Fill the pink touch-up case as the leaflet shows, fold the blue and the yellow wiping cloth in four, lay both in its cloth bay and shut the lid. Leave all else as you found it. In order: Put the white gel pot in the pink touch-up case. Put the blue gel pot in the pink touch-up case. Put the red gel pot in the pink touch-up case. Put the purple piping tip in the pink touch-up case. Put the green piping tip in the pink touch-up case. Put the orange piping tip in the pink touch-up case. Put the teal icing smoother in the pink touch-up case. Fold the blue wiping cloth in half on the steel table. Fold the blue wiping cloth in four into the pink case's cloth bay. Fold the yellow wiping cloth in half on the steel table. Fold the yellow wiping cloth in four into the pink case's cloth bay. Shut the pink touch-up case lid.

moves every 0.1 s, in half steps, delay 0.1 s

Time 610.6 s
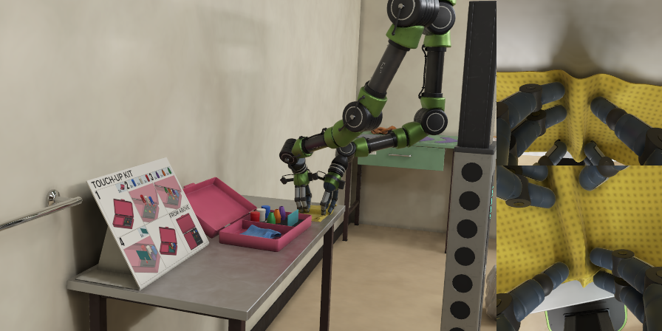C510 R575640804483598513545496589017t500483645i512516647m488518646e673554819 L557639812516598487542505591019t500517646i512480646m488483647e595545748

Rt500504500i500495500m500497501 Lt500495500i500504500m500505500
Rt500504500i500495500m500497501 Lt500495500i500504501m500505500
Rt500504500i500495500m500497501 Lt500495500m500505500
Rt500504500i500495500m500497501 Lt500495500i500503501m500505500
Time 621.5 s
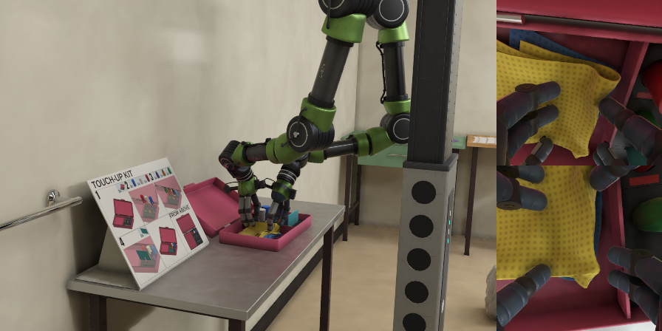C510 R523631723483598512543497590050t500466645i512533647m488533646e624553741 L506631731517598488540504592034t500526645i512475647m488475646e543550659

R536434500502502492500 L464432507498516508500
R535426513502506484500 L460428508497530514500
R522438550503516464500 L470446506497530514500
R510454590503526447500 L481468503498526511500
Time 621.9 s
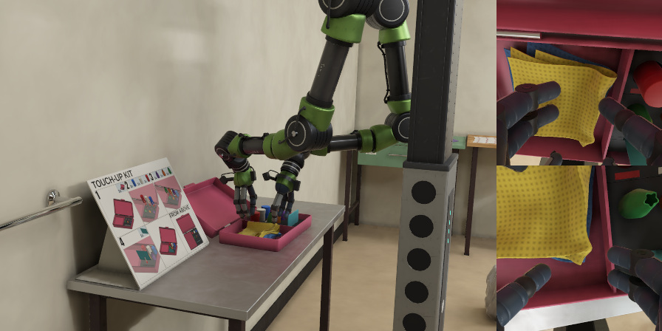C510 R528622724487598513544494589050t500466645i512533647m488533646e627552741 L500622732512598486548506588034t500526645i512475647m488475646e541549661

R509466621501532441500 L486482505496544519500
R518470635496534445500 L484486508496570529500
R536472632492532460500 L483486514495596539500
R551474625488530472500 L483484518495610542500
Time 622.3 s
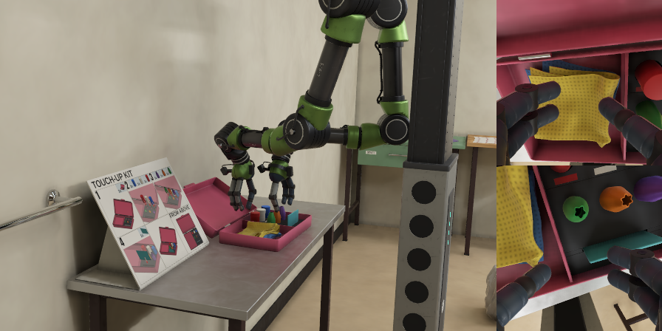C510 R530617741517598512554481582050t500466645i512533647m488533646e615554737 L497619733497599483567514573034t500526645i512475647m488475646e541548664

R564476616488528486500 L486482526492616542500
R568480611488526496500 L487480531491618540500
R569482610491526501500 L485480534490618536500
R569484613493528504500 L481480537489620534500
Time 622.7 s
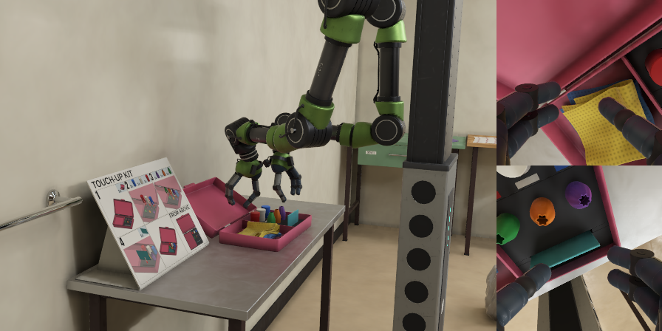C510 R539613760526597502564482574050t500466645i512533647m488533646e615554735 L493616737467594491591535521034t500526645i512475647m488475646e543548667

R568486616498530504500 L475480538487620531500
R568486618501530504500 L468480538484620530500
R570486622502530506500 L462480537480620528500
R572484625503528508500 L456478535477620527500
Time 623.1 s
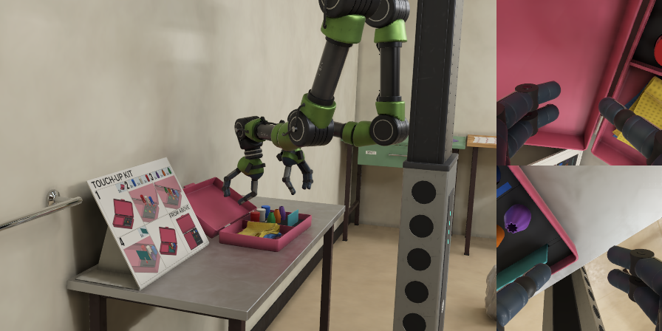C510 R549611777523597495576485564050t500466645i512533647m488533646e613554733 L488613744452587512579549462034t500526645i512475647m488475646e544547669

R577484624505528511500 L449472535472620526500
R579482625507526517500 L446468534468620524500
R582478626512524525500 L443462534462618523500
R582476621517522532500 L442456532457616519500
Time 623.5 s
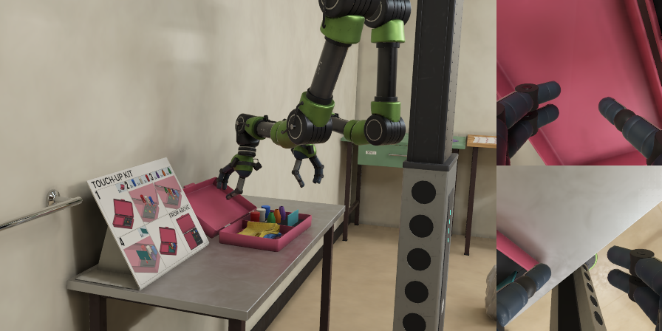C510 R560609797515599494585490552050t500466645i512533647m488533646e609554734 L480609750454583531532548418034t500526645i512475647m488475646e542545673

R562480588516516528500 L445450532453614517500
R540486553 L446448531448612513500
L451450531446612512500
L454456529445612511500
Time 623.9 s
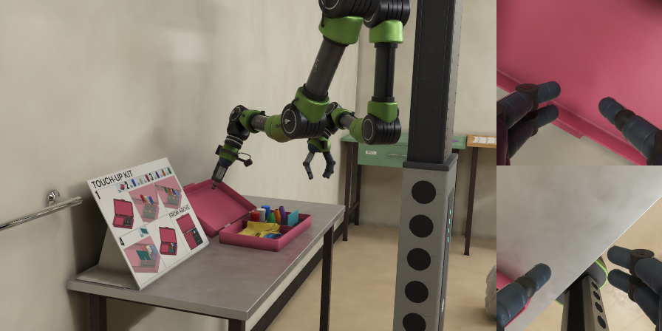C510 R568606810501600500590499544050t500466645i512533647m488533646e608554735 L472602756468588534473526407034t500526645i512475647m488475646e538541679

L456466525446614510500
L456476520448614509500
R501500497 L455490519451616509500
L453500517453616510500
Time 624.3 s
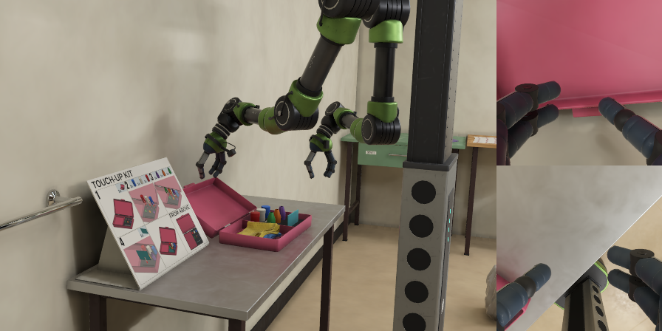C510 R569606811501600500590499544050t500466645i512533647m488533646e608554735 L465597760481596523423501436034t500526645i512475647m488475646e533537685

L451512514458614514500
R501498497 L453520512462610516500
L456526513471600517500
L462524511479586519500
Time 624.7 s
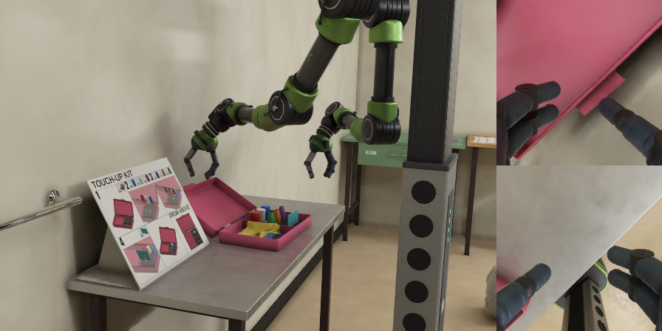C510 R569606811501600501590499544050t500466645i512533647m488533646e608554735 L458599762486599510401487493034t500526645i512475647m488475646e530534686

L474518508487558513500
L488510503494534509500
hold
hold
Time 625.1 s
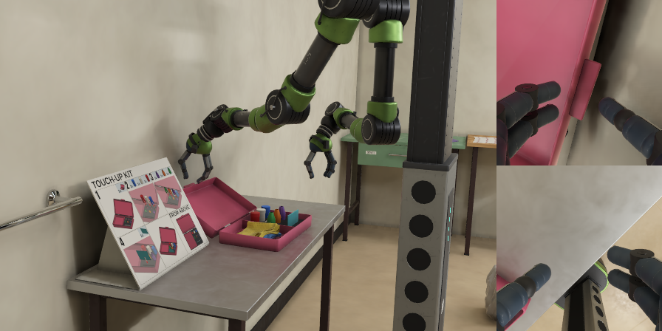C510 R569606811501600501590499544050t500466645i512533647m488533646e608554735 L453602764482598507405481525034t500526645i512475647m488475646e529534686

hold
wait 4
R499498496 L501498494
hold
hold
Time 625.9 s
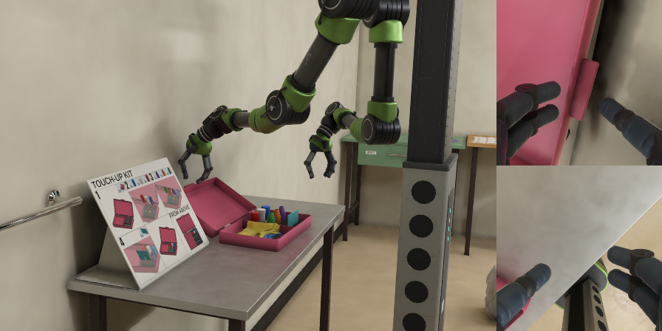C510 R569606811501600501590499544050t500466645i512533647m488533646e608554735 L453602764482598507405480526034t500526645i512475647m488475646e529535685

hold
L501498497
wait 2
L496518501
L491536501503498501500
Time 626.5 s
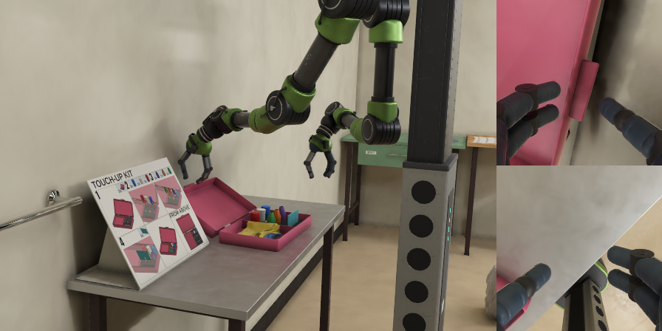C510 R569606811501600501590499544050t500466645i512533647m488533646e608554735 L453603764482598507405480526034t500526645i512475647m488475646e529534685

L491548501
L494546499
L501538497
L506526494499500498500
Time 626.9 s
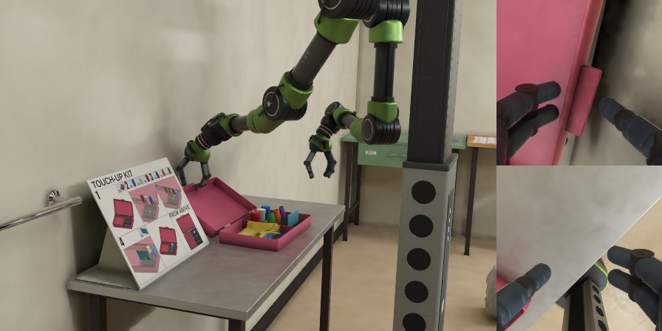C510 R568606811501600501590499544050t500466645i512533647m488533646e608554735 L452610764482598508405480525034t500526645i512475647m488475646e526531688

L513502491496500491500
L519476489493500483500
L529450485
L540432480
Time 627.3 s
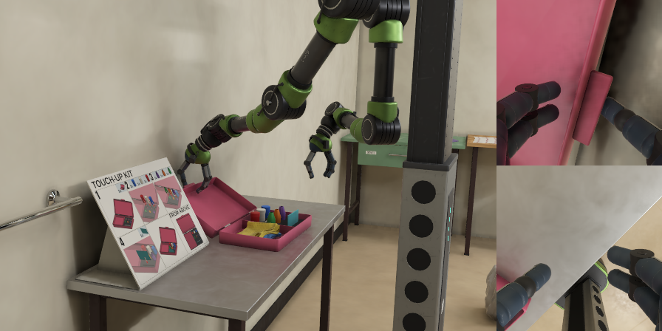C510 R569606811501600501590499544050t500466645i512533647m488533646e608554735 L454609763487599506404486525035t500527646i512475647m488475646e526532688

L557418474
L571410466501502502500
L584410460
L595414455502500506500t500498500
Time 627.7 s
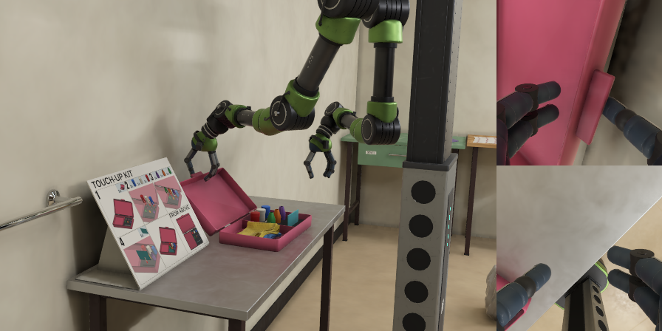C510 R569606811501600500590499544050t500466645i512533647m488533646e608554735 L465594759487599506404486526036t500528646i512475647m488475646e535540679

L603422452504500509500
L611432450505500514500t500497500
L614444447507500517500
L617454445508500519500t500497499
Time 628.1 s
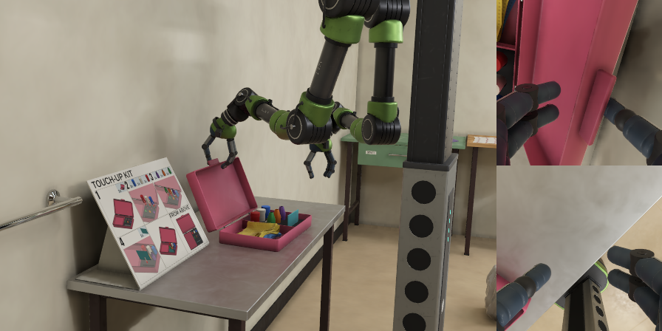C510 R569606811501600500590499544050t500466645i512533647m488533646e608554735 L479585753481598508405480525035t500526646i512475647m488475646e546548668

L621466443508500519500
L622476442508500519500
L621490443508498519500
L618500447507500517500
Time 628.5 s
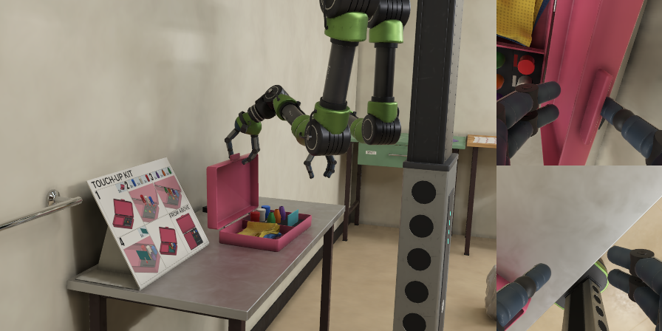C510 R569606811501600501590499544050t500466645i512533647m488533646e608554735 L498581745471595512408469524033t500525645i512475647m488475646e557553654

L612512448508500516500
L605518451507500514500t500501500
L595526455506500513500
L584528460505500511500
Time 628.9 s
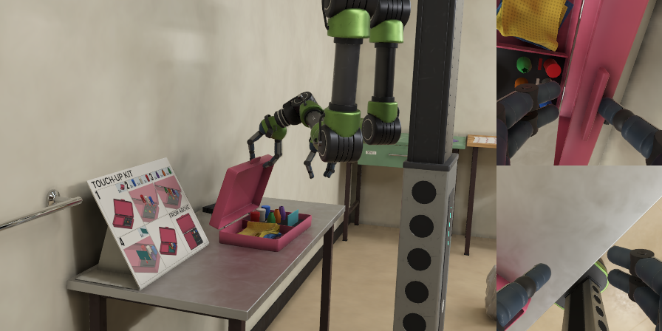C510 R569606811501600501590499544050t500466645i512533647m488533646e608554735 L514583738463592516411460523034t500525645i512475647m488475646e562554641

L575532464503500508500
L564532469502500506500
L545524477502500503500
hold
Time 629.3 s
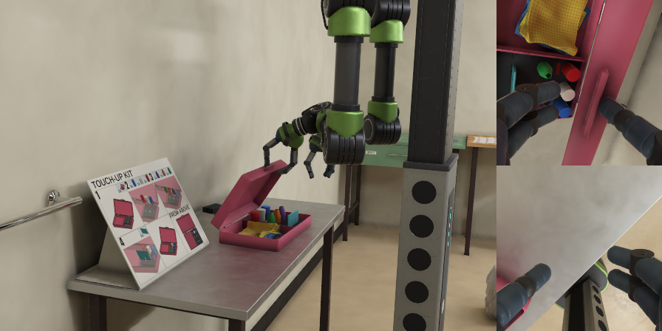C510 R569606811501600501590499544050t500466645i512533647m488533646e608554735 L524588733459590517413456522034t500526645i512475647m488475646e562554634

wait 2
Lm500501500
hold
L505504497t500505500i500495500m500497500
L516530492502500506500t500514500i500487500m500486500
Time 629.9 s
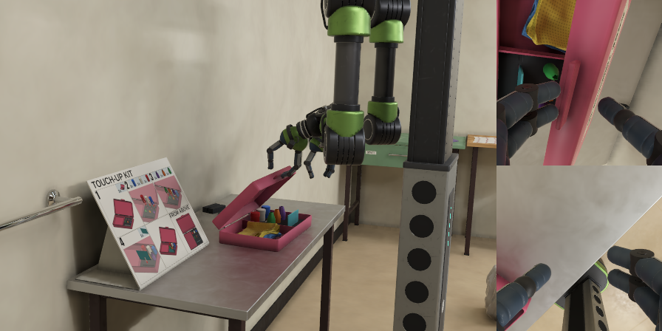C510 R569606811501600501590499544050t500466645i512533647m488533646e608554735 L526588733459590518413456522034t500526645i512475647m488474646e562554633

L529558485502500511500t500515500i500485500m500483500
L537580480503500512500t500511500m500488500
L540586478503500512500m500495500
L542590479505500511500
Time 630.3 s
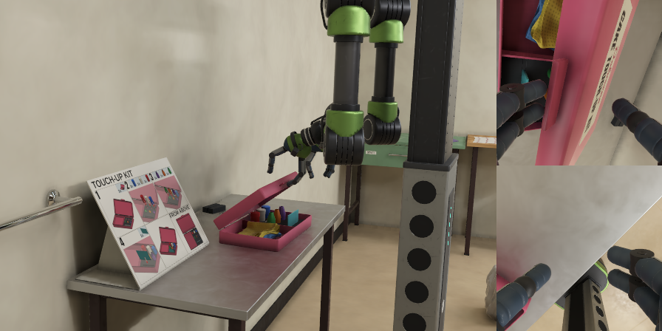C510 R569606811501600501590499544050t500466645i512533647m488533646e608554735 L529597731455587519415452521064t500541645i512461647m488459647e561554631

L538592482m500501500
L534592482503500505500
L526588485
L521582488
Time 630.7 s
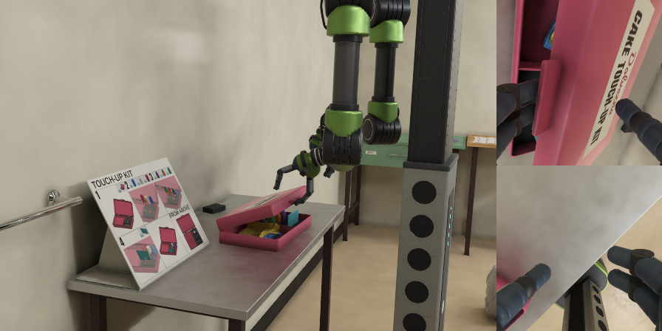C510 R569606811501600501590499544050t500466645i512533647m488533646e608554735 L535611728451585520417448520066t500542645i512460647m488458647e561554631

L516574492
L510562493m500502500
L507552496
L504540495
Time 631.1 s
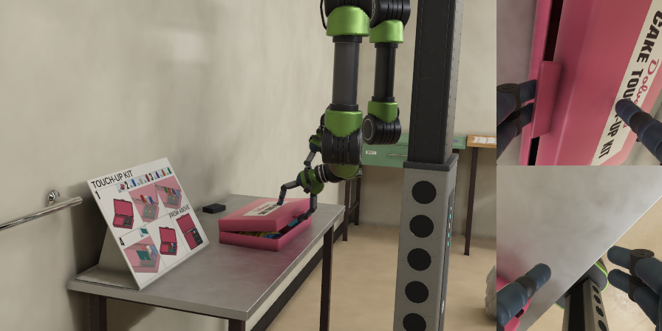C510 R569606811501600501590499544050t500466645i512533647m488533646e608554735 L537622727451585520417447520066t500542645i512460647m488458647e561554634

L502532496
L501524497
L501518497m500503500
L501512497m500502500
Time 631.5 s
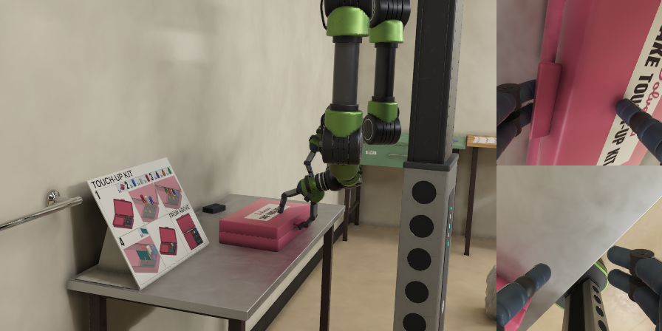C510 R569606811501600501590499544050t500466645i512533647m488533646e608554735 L537627727451585520417447520065t500542645i512460647m488459647e561554636

Lm500500499
Lm500499500
hold
Lt500498501
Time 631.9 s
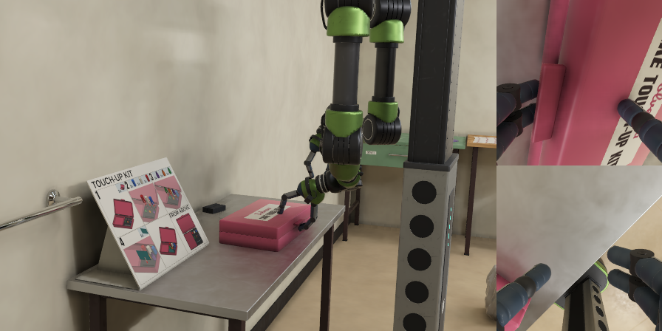C510 R569606811501600501590499544050t500466645i512533647m488533646e608554735 L538628727450584521418447520067t500544645i512460647m488459647e562554636

hold
L502504496t500497501
L515500490499502498500
L529490483
L539462479t500495500
L539428479
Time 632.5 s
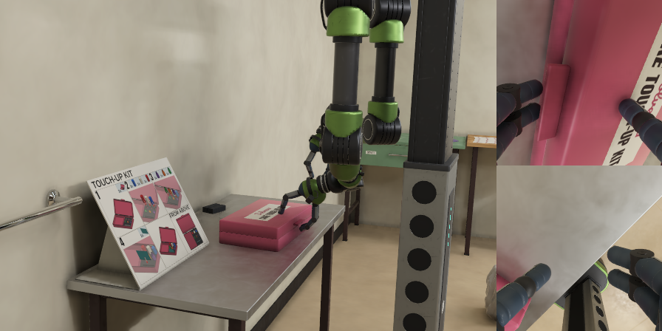C510 R569606811501600501590499544050t500466645i512533647m488533646e608554735 L540627726451584521418447521067t500544646i512460647m488459647e561554634

L532390486501500497500t500498500
L521374488t500501500
L512398492
L506438494
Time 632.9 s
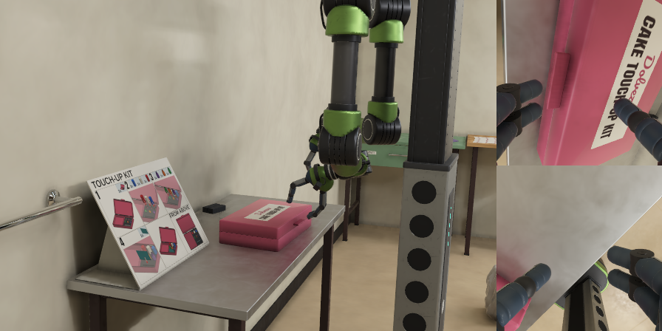C510 R569606811501600501590499544050t500466645i512533647m488533646e608554735 L545612724452585521417448521064t500541646i512460647m488459647e559554629

Lt500501500
hold
hold
hold
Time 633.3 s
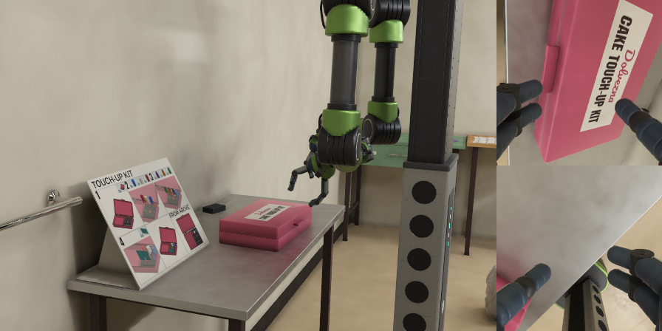C510 R569606811501600501590499544050t500466645i512533647m488533646e608554735 L545607724452585521417448521065t500542646i512460647m488459647e559554628

hold
hold
hold
hold
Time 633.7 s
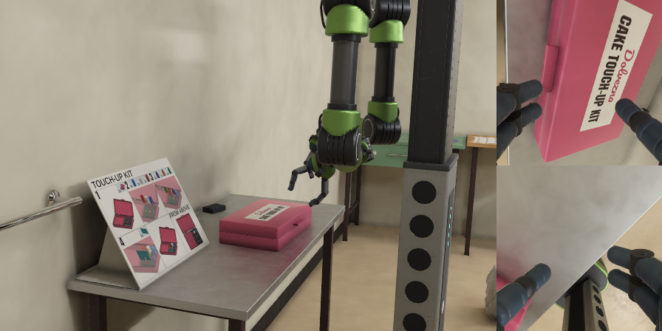C510 R569606811501600501590499544050t500466645i512533647m488533646e608554735 L545607724452585521417448521065t500542646i512460647m488459647e559554628

hold
hold
hold
hold
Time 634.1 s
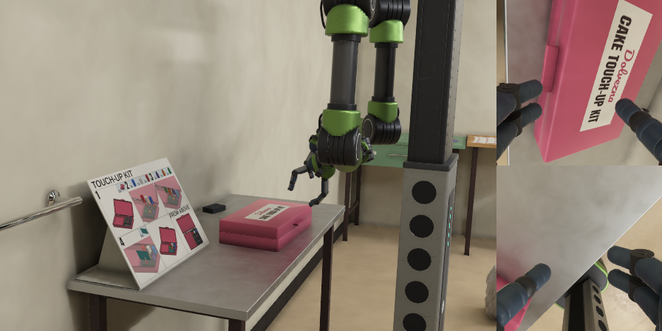C510 R569606811501600501590499544050t500466645i512533647m488533646e608554735 L545607724452585521417448521065t500542646i512460647m488459647e559554628

done
